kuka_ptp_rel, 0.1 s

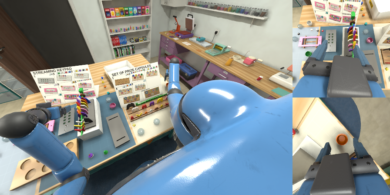R joints 48 53 53 0 -91 0, 534 -725 908, 16 -19 -97, -75 -66 0, 74. L joints -10 30 131 2 -111 -15, 594 113 1113, 74 -17 -65, -38 -91 -19, 85. Torso joints 599. Base. Head -40 49. Camera 90 -50 1523, 51 -43 -75, -64 -77 0

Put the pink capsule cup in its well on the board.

L: PTP_REL {A1 -2.12, A2 1.64, A3 -1.57, A4 0.45, A5 -0.02, A6 -0.77}
